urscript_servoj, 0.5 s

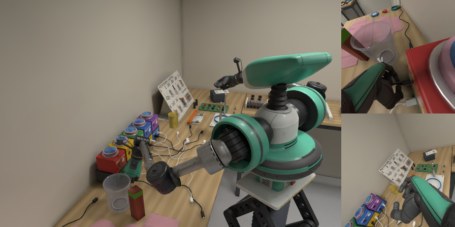R joints 61 78 -47 120 59 -49 115, 552 -243 361, 51 72 -47, 76 -63 -17, 16, tips 17 25 107, 17 69 108, 7 44 74, -10 40 66, -21 39 60. L joints 47 43 -50 77 34 -101 160, 531 391 29, 41 3 -91, 63 -73 26, 0, tips 17 -36 107, 20 -57 108, 7 -45 69, -10 -41 62, -21 -39 56. Torso joints 345. Base. Camera -451 842 895, 72 -54 -43, -62 -79 -4
servoj([1.0617, 1.3537, -0.8290, 2.0859, 1.0234, -0.8564, 2.0141]) # right
rq_move(213) # right
set_thumb([0.017, 0.025, 0.107]) # right
set_index([0.017, 0.069, 0.108]) # right
set_middle([0.007, 0.044, 0.074]) # right
set_ring([-0.010, 0.040, 0.066]) # right
set_little([-0.021, 0.039, 0.060]) # right
servoj([0.8170, 0.7470, -0.8683, 1.3370, 0.5906, -1.7631, 2.7984]) # left
rq_move(255) # left
set_thumb([0.017, -0.036, 0.107]) # left
set_index([0.020, -0.057, 0.108]) # left
set_middle([0.007, -0.045, 0.069]) # left
set_ring([-0.010, -0.041, 0.062]) # left
set_little([-0.021, -0.039, 0.056]) # left
set_torso([0.345])
set_base([0.000, 0.000, 0.0000])

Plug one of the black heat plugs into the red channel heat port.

servoj([1.0612, 1.3541, -0.8293, 2.0868, 1.0219, -0.8562, 2.0149]) # right
rq_move(212) # right
servoj([0.8025, 0.9136, -0.8293, 1.6841, 0.6668, -1.8973, 2.7823]) # left
rq_move(215) # left
set_thumb([0.017, -0.026, 0.107]) # left
set_index([0.018, -0.068, 0.108]) # left
set_middle([0.007, -0.044, 0.074]) # left
set_ring([-0.010, -0.040, 0.065]) # left
set_little([-0.021, -0.039, 0.060]) # left
set_base([0.000, 0.000, 0.0003])
